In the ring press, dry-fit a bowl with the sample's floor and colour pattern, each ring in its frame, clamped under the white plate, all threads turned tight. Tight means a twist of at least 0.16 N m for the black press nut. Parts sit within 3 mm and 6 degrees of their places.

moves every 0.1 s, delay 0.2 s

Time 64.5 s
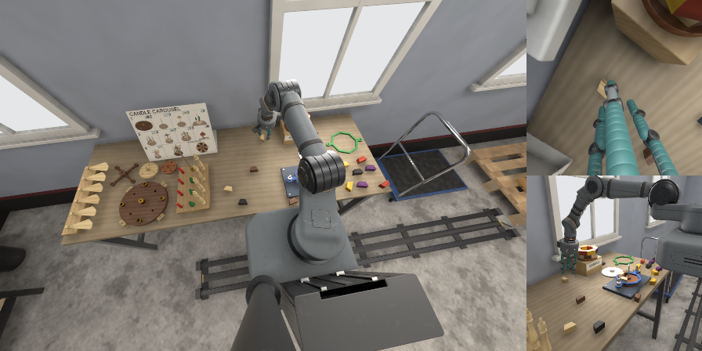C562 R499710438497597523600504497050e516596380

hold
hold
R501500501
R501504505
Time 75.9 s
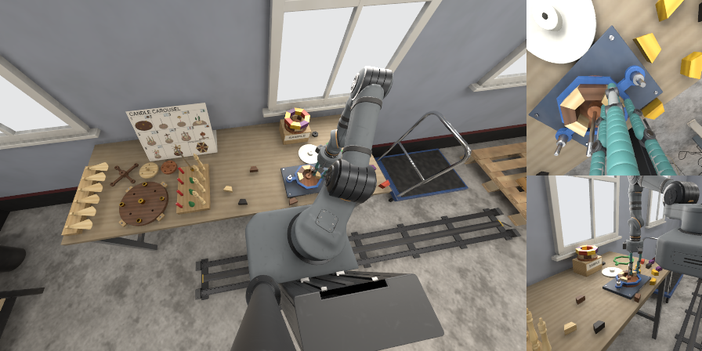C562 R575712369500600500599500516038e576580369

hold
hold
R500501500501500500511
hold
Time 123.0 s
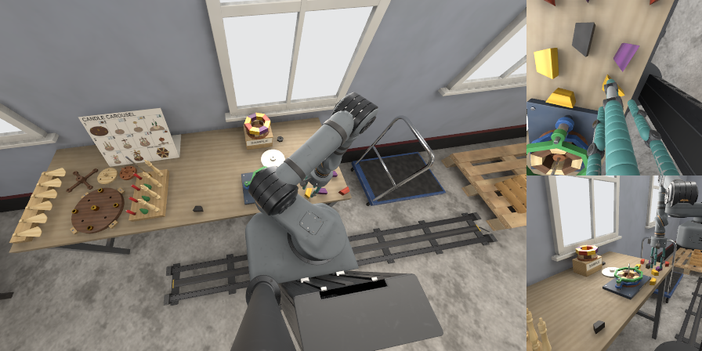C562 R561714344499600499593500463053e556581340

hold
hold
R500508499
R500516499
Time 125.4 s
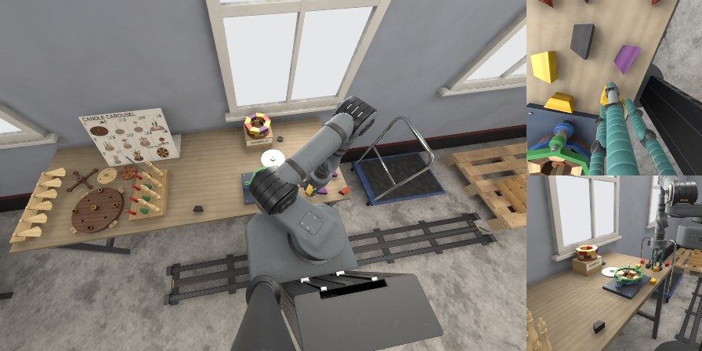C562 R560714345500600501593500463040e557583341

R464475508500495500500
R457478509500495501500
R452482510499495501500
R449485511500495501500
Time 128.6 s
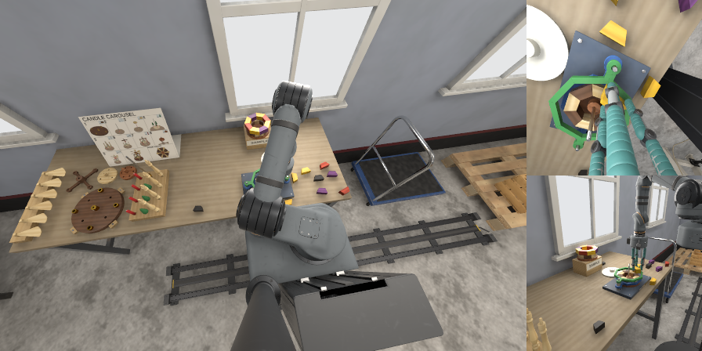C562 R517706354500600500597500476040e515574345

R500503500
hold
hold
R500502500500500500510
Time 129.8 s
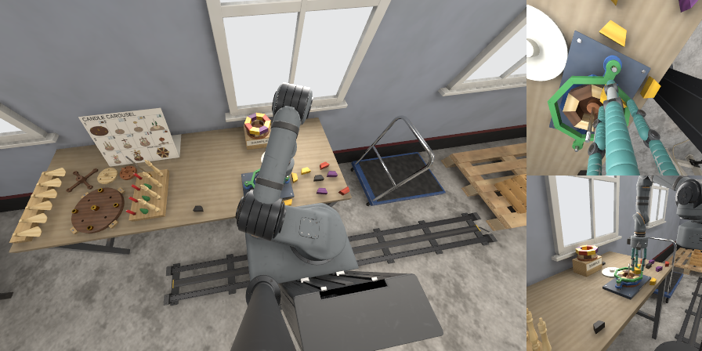C562 R518705354500600501597501476051e515575344

R534488496499518500500
R544491494499524500500
R552495494500531500500
R555499493500537500500
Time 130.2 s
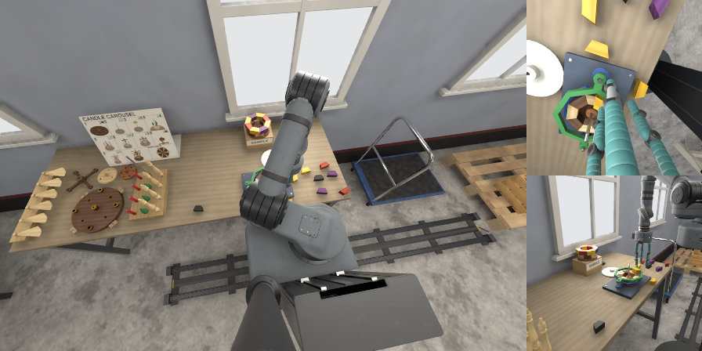C562 R529699353500600500591500458054e523568344

R555503492500540500500
R554507493499540499500
R552511493499538499500
R549515494500534499500
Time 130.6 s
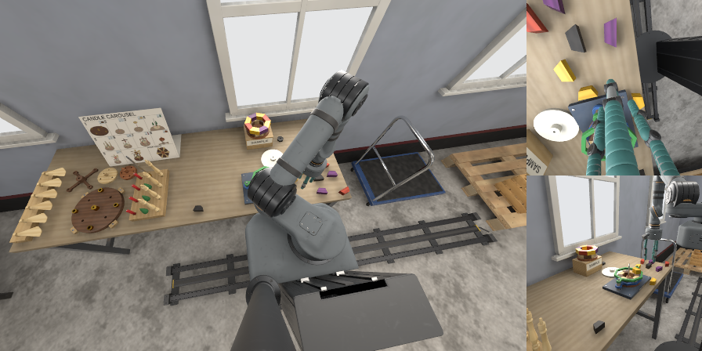C562 R550699350499600501560501420054e544567342

R541517494500528499500
R532518495500522499500
R525521497500517500500
R519522498500513500500
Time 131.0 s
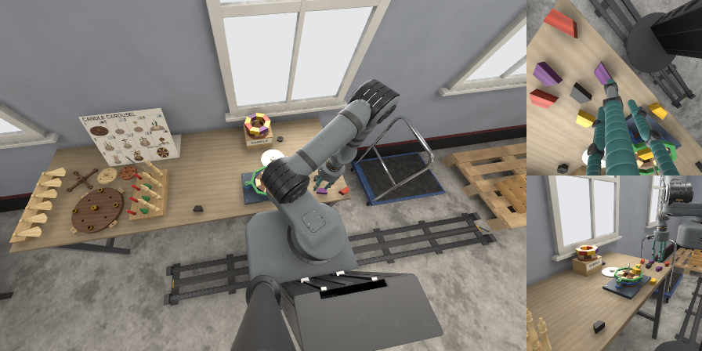C562 R573706347500600500509500400054e564573342

R511521499500508499500
R505517499500504499500
R501509500
hold
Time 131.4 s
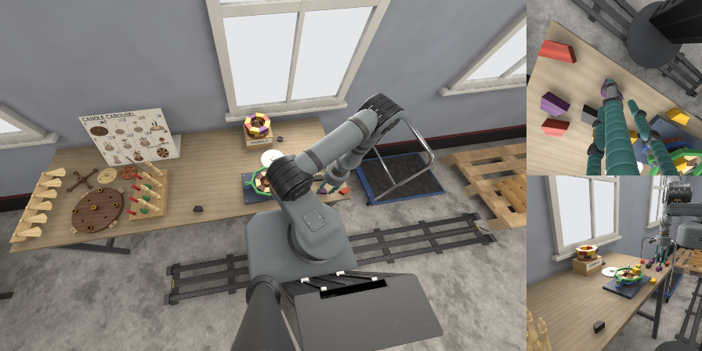C562 R580715346499600500491500400054e573582341

R501500500501500499500
R500500500
R499500500500500500500
hold
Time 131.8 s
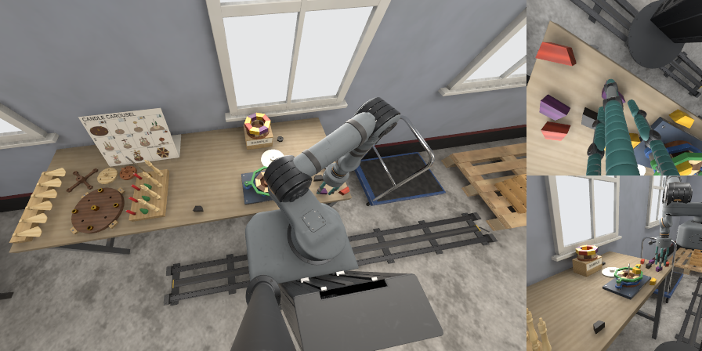C562 R580717345500600500491500400054e573585340

hold
R499508500
R498515499
R498515499
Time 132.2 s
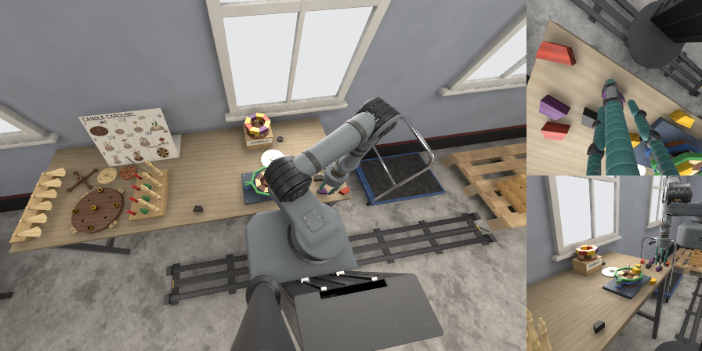C562 R580717346500600500491500400054e573585341

R499511500500500500460
R500506500500500500460
R501501500500500500460
R500499500500500500460
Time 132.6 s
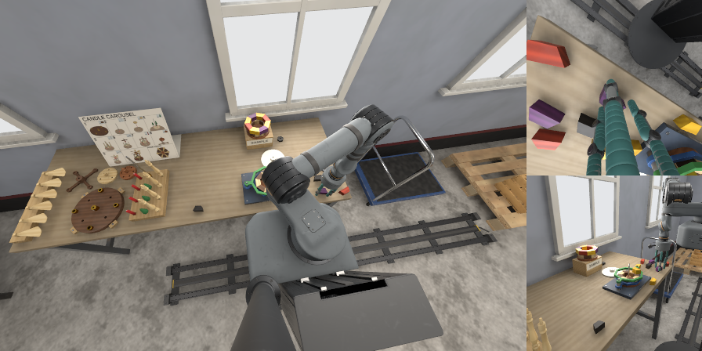C562 R579723345500600500491500400053e573591341

R500500500500500500460
R500500500500500500490
R500500500500500500490
R500500500500500500490
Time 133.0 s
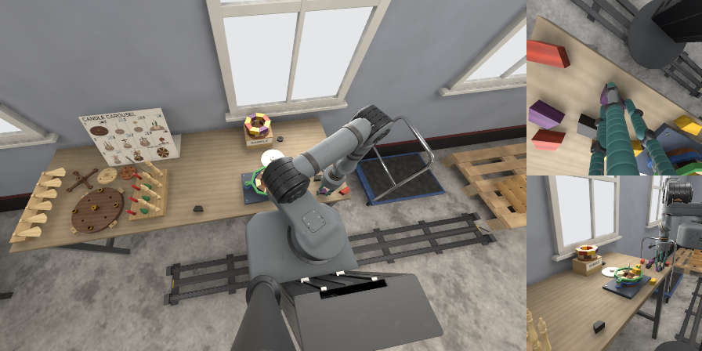C562 R580723345500600500491500400041e573591341

R500498500
R500490500
R498481500500499500500
R493476500500497500500
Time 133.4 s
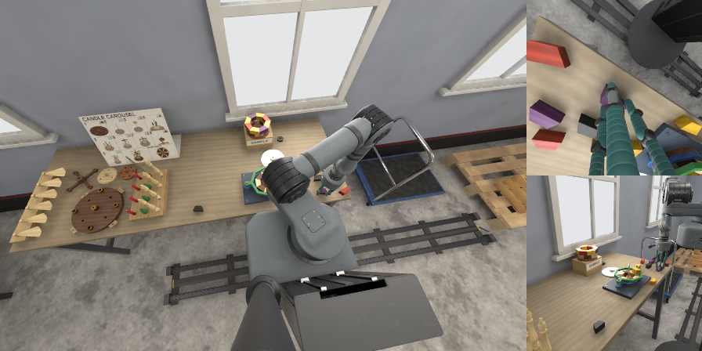C562 R579722345500600500491500400040e573591341

R488475500500495500500
R480474499500493500500
R472474499500492500500
R465476498499490500500
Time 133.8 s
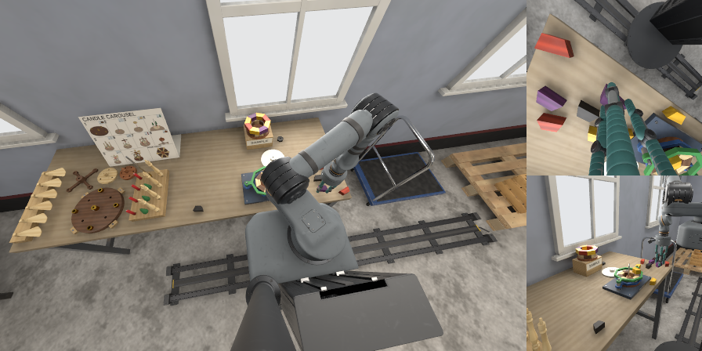C562 R576712345500600501496501400040e569581340

R459478498499488500500
R453480499500486501500
R447482498500484501500
R442484497499483500500
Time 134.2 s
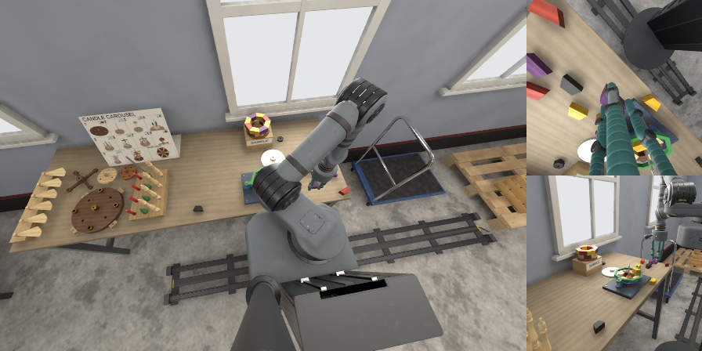C562 R562702345501600500510500400040e555570339

R439487497499483500500
R440493498500484501500
R442497498500486501500
R450501498500488501500
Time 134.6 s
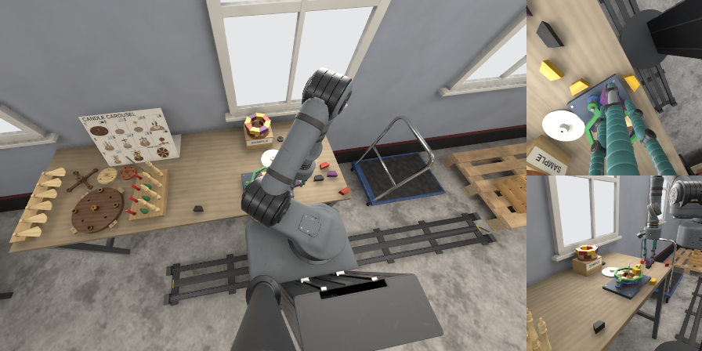C562 R534695344501600500537500407040e532563338

R459505499500491501500
R472510500500495501500
R484512500
R493507500
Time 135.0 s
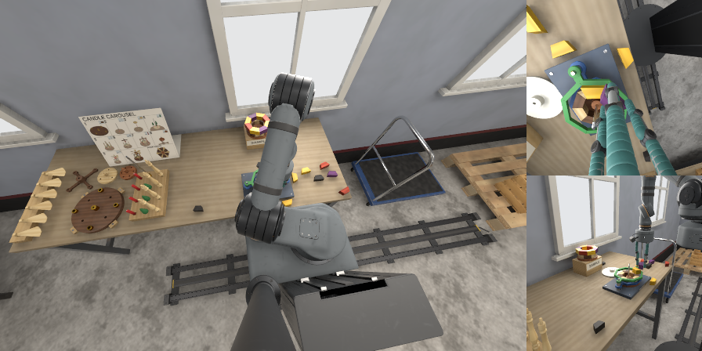C562 R515695344500600500551500414040e512563336

R499502501
hold
hold
R499500500
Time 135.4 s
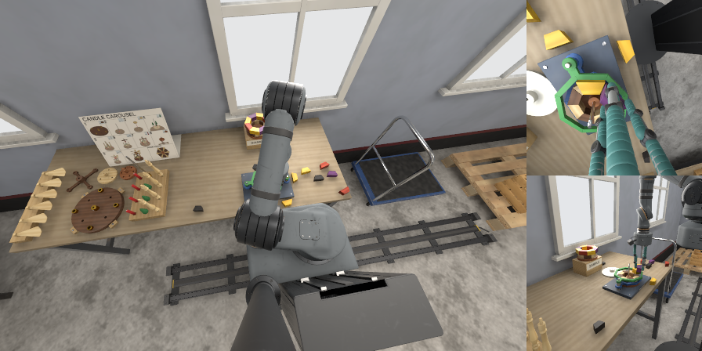C562 R510699344500600500552500415040e508567335

R498500501
R496501502
R496502502
R497504502
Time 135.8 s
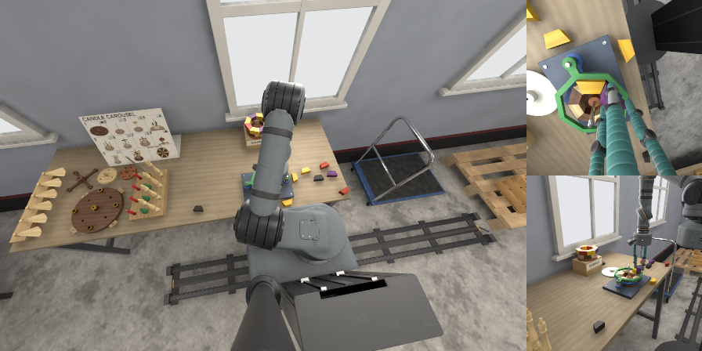C562 R510699344500600500552500415040e508567335

R499505501
R500505500
R500505500
R500504500
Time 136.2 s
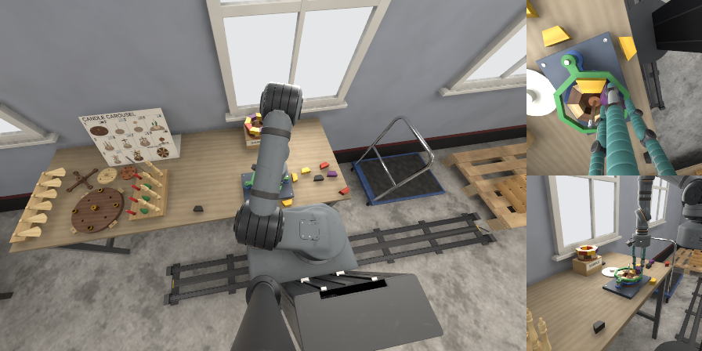C562 R509701345500600500552500415040e507569336

R500504500
R500504500
R500505500
R500504500
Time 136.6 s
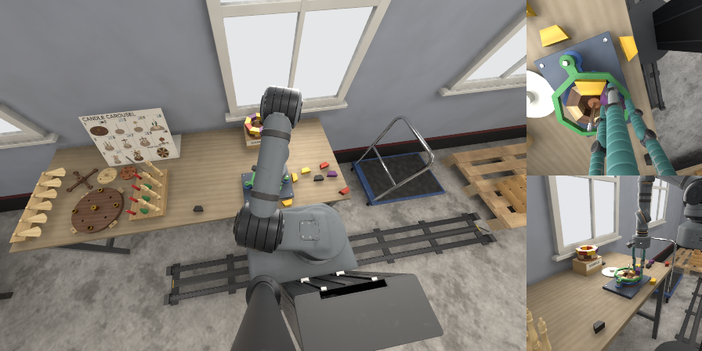C562 R509703345500600500552500415040e507571336

R500503500
R501504499
R502505499
R502505499
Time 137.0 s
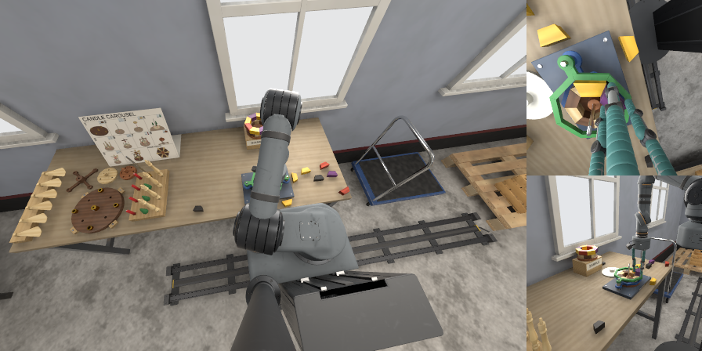C562 R509705345500600500552500415040e507572336

R502505499
R501504499
R501503500
R500502500
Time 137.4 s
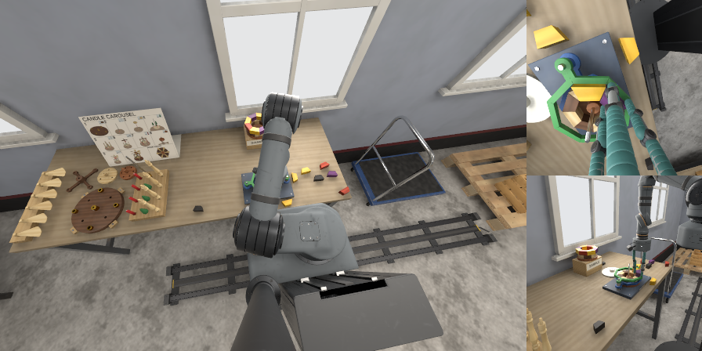C562 R509707344500600500552500415040e508575336

hold
hold
hold
R500501500500500500511
hold
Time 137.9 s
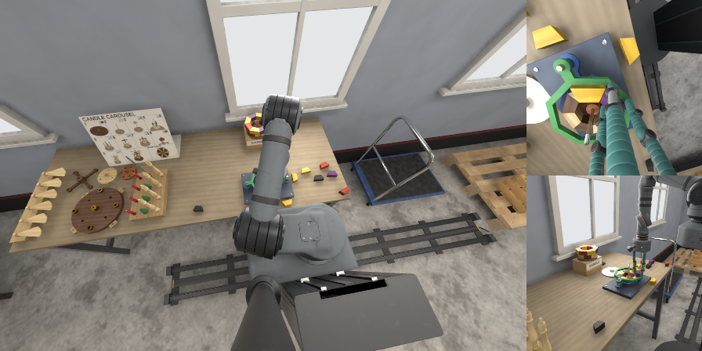C562 R509708344500600500552500415040e508576335

hold
hold
hold
hold
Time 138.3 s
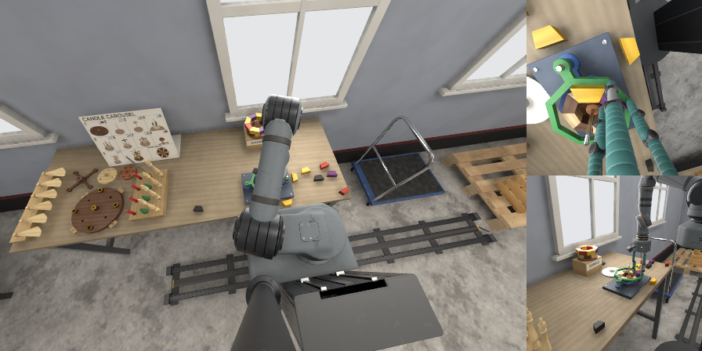C562 R509708344500600500552500415052e508576335

R500496500
R501488501
R506483504
R513484507
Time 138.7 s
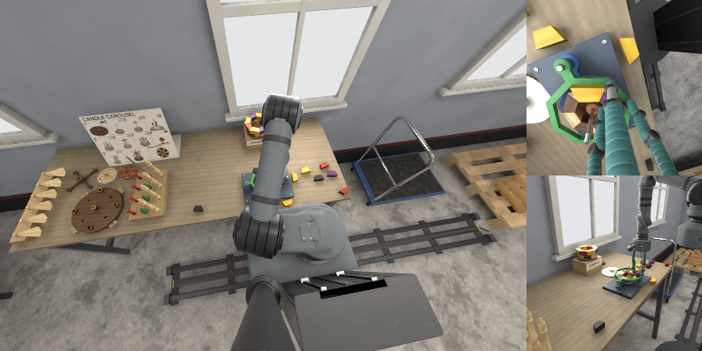C562 R510706344500600500552500415052e508575335

R524487513
R536490520500501500500
R546493526500502500500
R552496530499503500500
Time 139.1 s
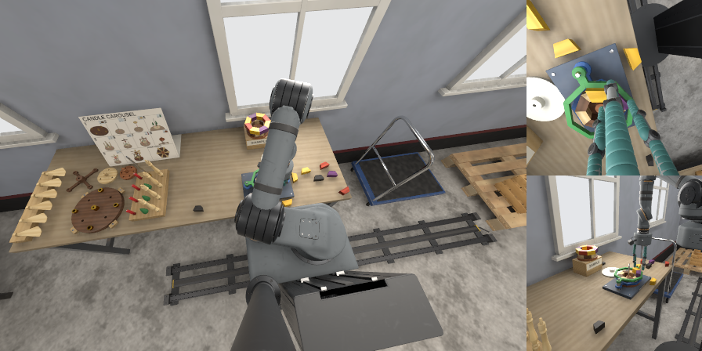C562 R518700349500600501552500415052e513568339

R556499531500503501500
R559502532500503501500
R555503529500504500500
R549505526
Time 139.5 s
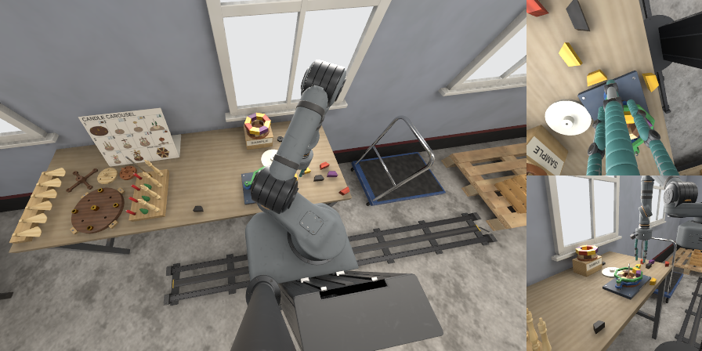C562 R540699361500600500549500413051e533566351

R543506525501503500500
R534505520
R524503514
R518502511501501500500
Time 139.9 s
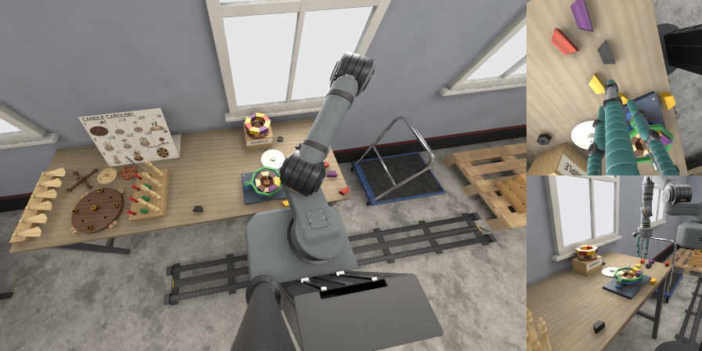C562 R558701370500600499545499411051e555569364

R516503510
R516503510
R516503510501501500500
R515503510
